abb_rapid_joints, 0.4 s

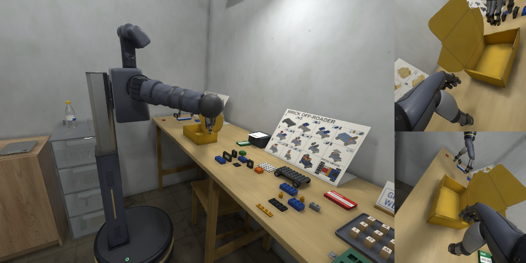R joints 79 56 -91 113 88 -42 -19, 486 -124 119, 10 5 -99, 32 94 8, 70, tips 15 4 125, 21 89 126, 4 89 125, -13 90 122, -28 91 108. L joints 45 70 -51 120 69 -54 13, 485 247 126, 2 -4 -100, -83 56 -4, 85, tips 15 3 125, 21 -96 126, 4 -97 125, -13 -97 122, -28 -97 106. Torso joints 767. Base. Camera -93 -1082 477, 44 84 -32, 89 -45 3
T_ROB_R: MoveAbsJ [78.9,55.6,-91.3,112.8,88.2,-42.0,-18.7], vmax, fine, tool0;
T_ROB_R: g_MoveTo 70.1;
T_ROB_R: Set_thumb [15.1,3.9,124.6];
T_ROB_R: Set_index [20.8,88.9,125.8];
T_ROB_R: Set_middle [3.5,89.1,125.4];
T_ROB_R: Set_ring [-12.8,89.9,121.8];
T_ROB_R: Set_little [-27.8,91.4,108.5];
T_ROB_L: MoveAbsJ [44.5,70.2,-51.2,120.0,68.7,-53.7,12.6], vmax, fine, tool0;
T_ROB_L: g_MoveTo 84.7;
T_ROB_L: Set_thumb [14.6,3.2,124.7];
T_ROB_L: Set_index [21.0,-96.4,125.5];
T_ROB_L: Set_middle [3.8,-96.5,125.1];
T_ROB_L: Set_ring [-12.7,-96.7,121.6];
T_ROB_L: Set_little [-27.8,-97.2,106.1];
Set_torso [766.8];
Set_base [0.0,0.0,0.0];

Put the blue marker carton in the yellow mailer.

T_ROB_R: MoveAbsJ [78.6,60.5,-90.6,116.3,84.7,-41.0,-6.6], vmax, fine, tool0;
T_ROB_R: g_MoveTo 70.6;
T_ROB_R: Set_thumb [15.3,3.5,124.8];
T_ROB_R: Set_index [20.7,89.1,125.8];
T_ROB_R: Set_middle [3.6,89.3,125.5];
T_ROB_R: Set_ring [-12.7,90.1,121.8];
T_ROB_R: Set_little [-27.7,91.7,108.4];
T_ROB_L: MoveAbsJ [40.7,76.3,-48.7,121.5,55.4,-56.6,39.4], vmax, fine, tool0;
T_ROB_L: g_MoveTo 84.8;
T_ROB_L: Set_thumb [14.7,2.3,124.7];
T_ROB_L: Set_index [20.7,-96.0,125.6];
T_ROB_L: Set_middle [3.9,-96.7,125.1];
T_ROB_L: Set_ring [-12.7,-96.9,121.6];
T_ROB_L: Set_little [-27.7,-97.2,106.2];
